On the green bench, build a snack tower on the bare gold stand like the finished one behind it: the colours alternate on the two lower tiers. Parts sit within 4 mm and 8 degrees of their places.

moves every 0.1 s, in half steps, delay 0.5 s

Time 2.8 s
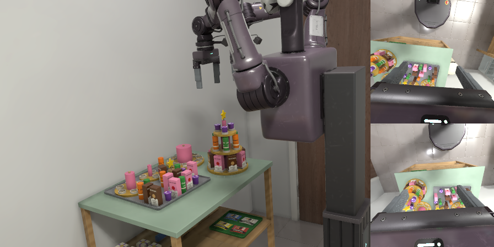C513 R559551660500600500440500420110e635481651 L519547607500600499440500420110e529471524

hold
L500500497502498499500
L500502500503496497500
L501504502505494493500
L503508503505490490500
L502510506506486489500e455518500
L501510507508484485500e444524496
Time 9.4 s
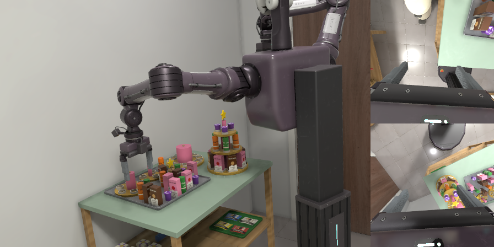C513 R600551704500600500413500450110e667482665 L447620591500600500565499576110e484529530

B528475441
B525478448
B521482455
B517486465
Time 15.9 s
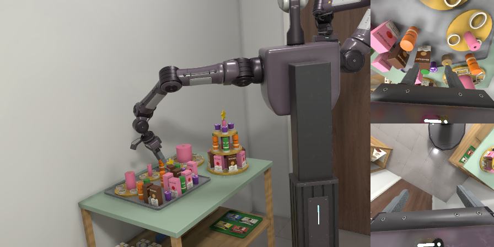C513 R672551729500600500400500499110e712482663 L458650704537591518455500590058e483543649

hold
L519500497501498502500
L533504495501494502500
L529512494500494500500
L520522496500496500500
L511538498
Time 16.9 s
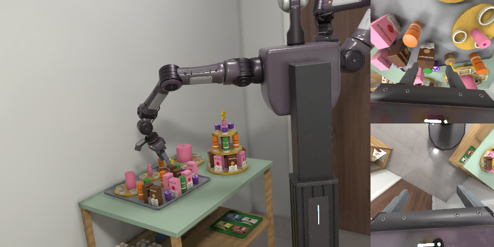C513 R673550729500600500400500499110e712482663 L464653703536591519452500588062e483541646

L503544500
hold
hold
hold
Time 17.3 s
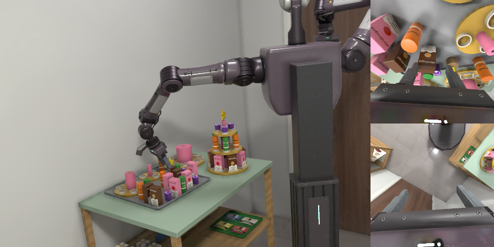C513 R674551729500600500400500499110e712481663 L464657703537591519452502588062e482543650

hold
hold
hold
hold
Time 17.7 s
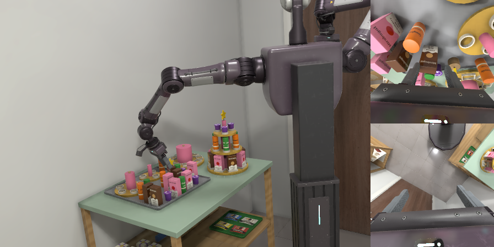C513 R674551728500600500400500499110e712481663 L465657701540590516451506587044e482545651

L495542515506502510507
hold
L493538517
L493518517
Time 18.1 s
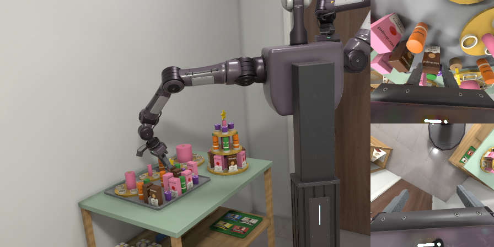C513 R674551728500600500400500499110e712481663 L465657701539590517451505587043e483545651

L495492515
L496460517
L501436510e503480458
L503436497e504488468
L508454493e504488486
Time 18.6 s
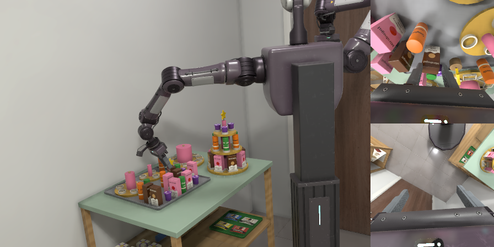C513 R674551728500600500400500499110e711481663 L465657701539591517451505587043e483545651

L505476493e500492497
hold
hold
hold
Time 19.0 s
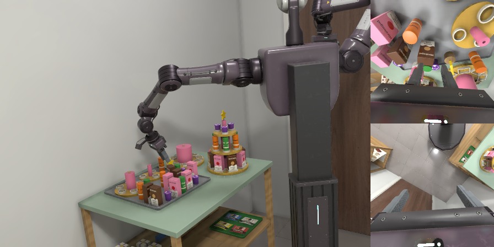C513 R672550730500600500400500499110e711482663 L464648704536592519452500588040e483540644

hold
hold
hold
L504498499
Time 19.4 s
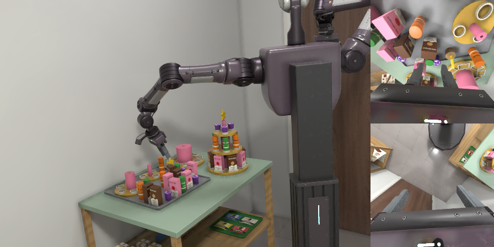C513 R673550729500600500400500499110e712482663 L464644703535592519452500588040e483539641

hold
hold
hold
hold
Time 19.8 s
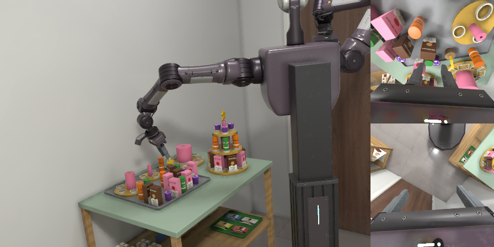C513 R672550729500600500400500499110e712482663 L464644703536591519452500588040e483539641

L503498497501500502522
hold
L502498496500500500500
hold
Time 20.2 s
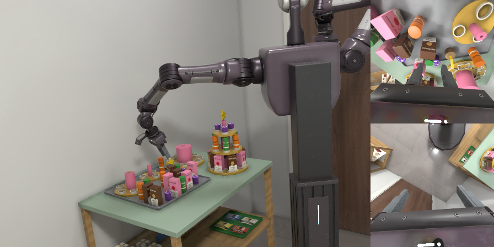C513 R672550729500600500400500499110e712482663 L464644703536591519452500588040e483539641

hold
hold
hold
hold
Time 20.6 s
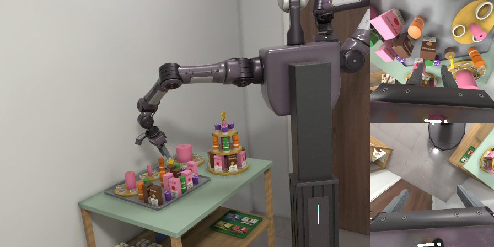C513 R673550729500600500400500499110e712482663 L464644703535592520452500588040e483538641

L513514497500504500500
L522532494501508502500
L523546496501508502500
L519550494501508502500
L513554497
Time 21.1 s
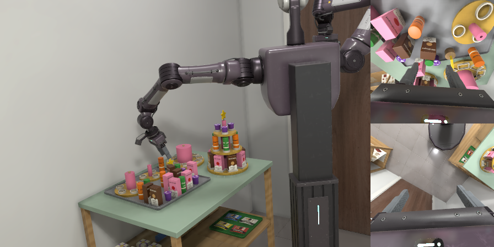C513 R672550729500600500400500499110e712482663 L464644703535591519452500588062e483539641

L504552499
L502540499
L502526496501500502478
L502512496
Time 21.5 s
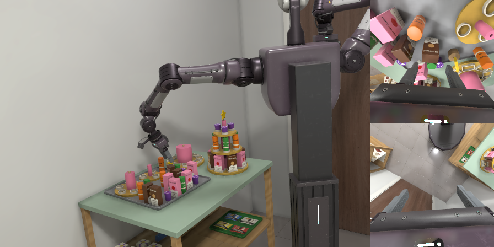C513 R673550729500600500400500499110e712482663 L468652703536592518457499590062e483540644

L502502499
hold
hold
hold
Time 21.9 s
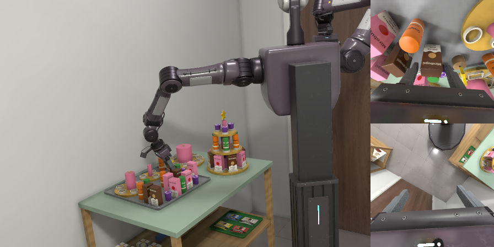C513 R672550729500600500400500499110e712482663 L469662703536592518458499591062e483543649

hold
L502498499500500500496
hold
hold
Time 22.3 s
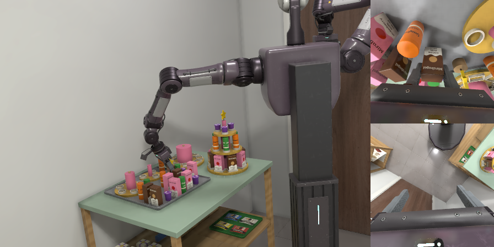C513 R673550729500600500400500499110e712482663 L469664702536592518458499591043e483544649

hold
hold
L500498500
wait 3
L502476499
L502452499
L503434497
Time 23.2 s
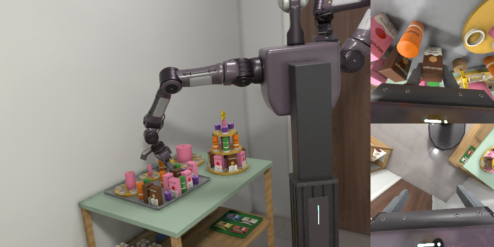C513 R673550729500600500400500499110e712482663 L469664703536592518458499591043e483544650

L503428497
L503442497
L503462497
L502482499
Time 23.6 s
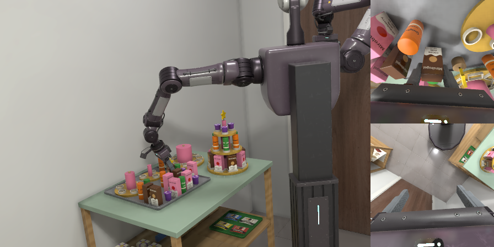C513 R672551729500600500400500499110e712482663 L469661703536592518458499591043e483543649

hold
hold
hold
L503474500e501504489
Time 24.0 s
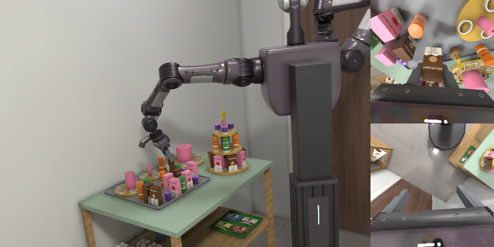C513 R673550729500600500400500499110e712482663 L469647702535592518458499591043e484538641

L504450505500496500500e503498479
L507446526500488500500
L511456549502480499500
L514472570502470499500
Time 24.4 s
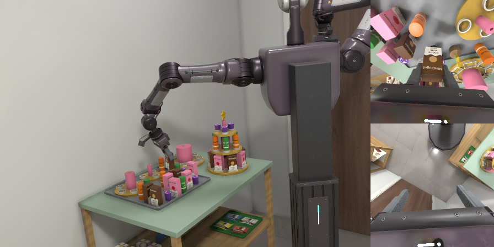C513 R672550729500600500400500499110e712482663 L469647703536592518458499591043e484538641

L514486583500464500500
L514492589500464500500
L515492588500462500500
L515492588500462500500
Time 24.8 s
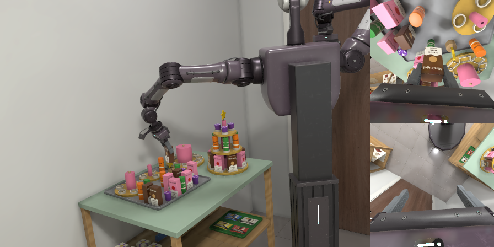C513 R673550729500600500400500499110e712482663 L469638707535592520452499588043e484537638

L515492585500462500500
L514490586503462500500
L514492586503462500500
L514492586500462500500
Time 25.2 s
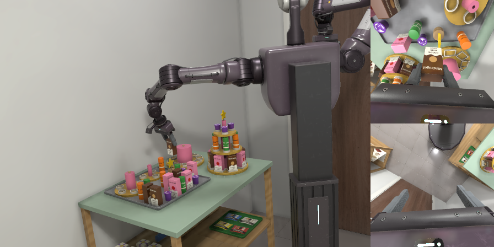C513 R672551729500600500400500499110e712482663 L473635728527592529428499569043e483541644

L514492586500462500500
L514494586500462500500
L515494585501462502500
L514496583501462502500
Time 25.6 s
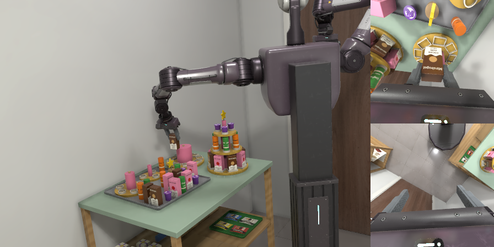C513 R673550729500600500400500499110e712482663 L475634747518591536411499546043e482544654

L514498583500462500500e526514578
L514506578500464500500
L512518569501468502500
L508544546501478502500
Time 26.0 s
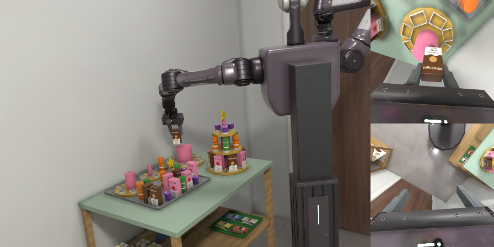C513 R672551729500600500400500499110e712482663 L478633765508592539402500522043e484547664

L504564526501488502500
L501576507
L503576497
L503558495
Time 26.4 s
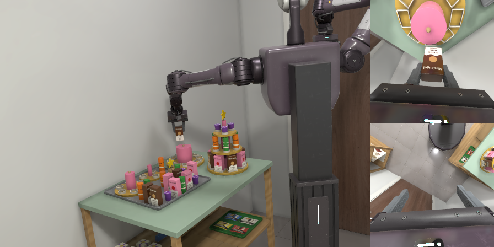C513 R673551729500600500400500499110e712482662 L481635783497592540400500494043e489551681

L502534496
L502514496
hold
hold
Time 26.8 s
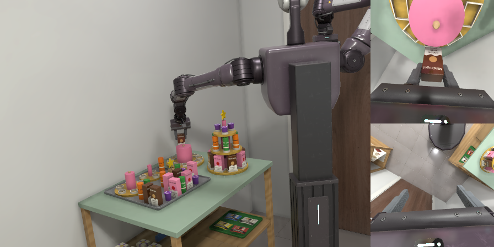C513 R672550729500600500400500499110e712482662 L481652789493592540401499486043e496560692

hold
hold
hold
hold
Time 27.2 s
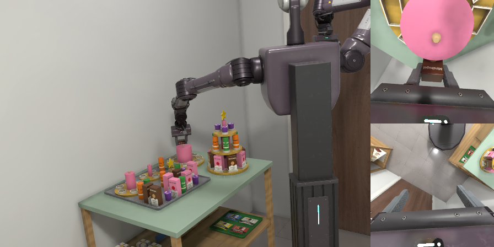C513 R673551729500600500400500499110e712482662 L481657789493591540401499486043e497562693

L504496499
L506496500
L504496502
L503498500500502500500
L504504499
L503508497
L503508497
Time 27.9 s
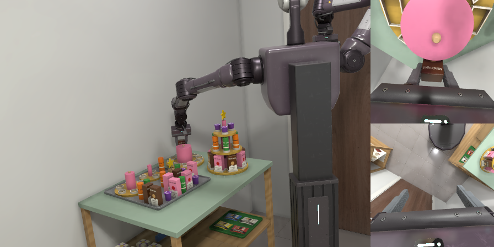C513 R672551729500600500400500499110e712482662 L482657789493591540401499486043e497562693

L503506497
L502506499
L500506497
L502506496
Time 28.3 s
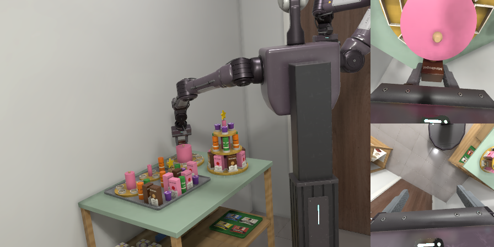C513 R672551729500600500400500499110e712482662 L482658789494592540401499487043e498562694

L503504497
L503500497
hold
hold
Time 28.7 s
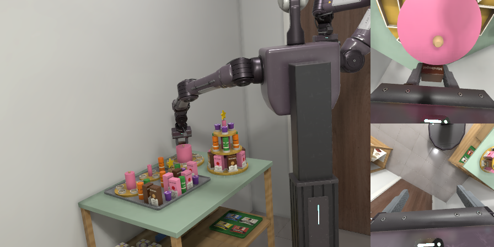C513 R672551729500600500400500499110e712482662 L482660789494591540401499487043e499564694

hold
hold
L505498496
hold
hold
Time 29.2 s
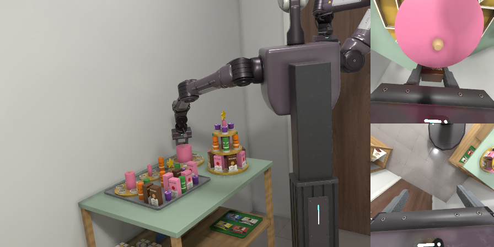C513 R672551729500600500400500499110e712482662 L482661789494591540401499487043e499564695

L503498497500500500510
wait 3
L502498496
hold
hold
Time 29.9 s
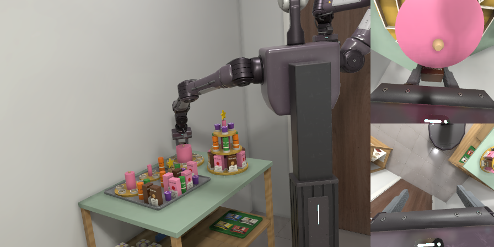C513 R673551729500600500400500499110e712482662 L482661789494591540401499487043e499564694

L502496499
hold
L503492497
L503472497e494482502
L502448496
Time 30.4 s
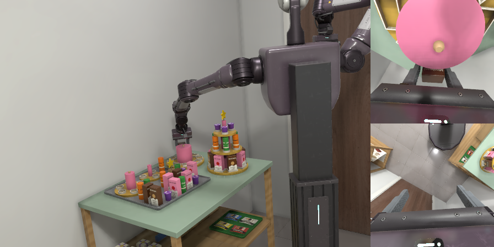C513 R672550729500600500400500499110e712482662 L482662789494591540401499487053e499564694

L501428492
L501424483500502500500
L501440462500506500500
L499466435500510500509
L496488410499514498500
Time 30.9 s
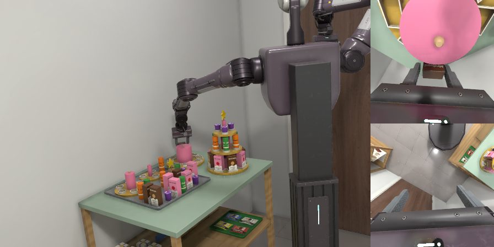C513 R672551729500600500400500499110e712482662 L482658789494591540401499487053e498563694

L496500395500518497500
L496506389502518499500
L498504388500518500500
L499504389500518500500
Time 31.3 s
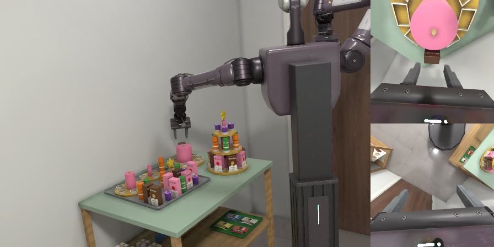C513 R673551729500600500400500499110e712482662 L482644783495591540401499490053e492556686

L498504391500518500500
L498506391500518500500
L496506389500518500500e505468424
L496504389499518498500
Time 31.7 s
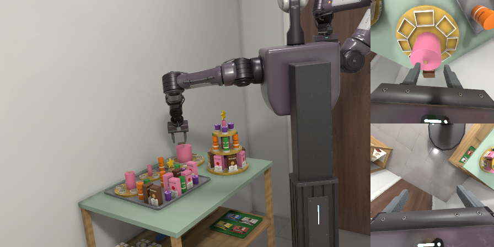C513 R672550729500600500400500499110e712482662 L480645757501591541400499504053e483548661

L498504391499518498500
L496506389500518500500
L496506389500518500500
L496504389500518500500
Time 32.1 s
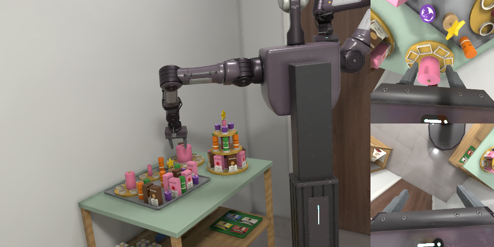C513 R673551729500600500400500499110e712482663 L479646736505591540401499516062e483541648

L496504389500518500500
L496506389500518500500
L496506389500516500500e521474469
L495504388500516500500e520478472
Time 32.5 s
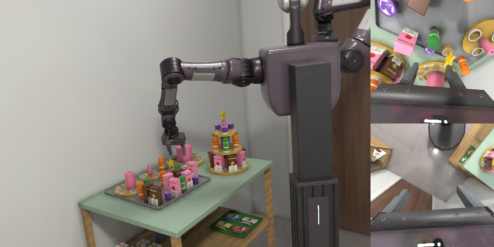C513 R672550729500600500400500499110e712482663 L478648712511591539404499530062e486533633

L498504391500518500500e517480480
L497504399499516498500
L497504415499514498500
L499502440500510500500
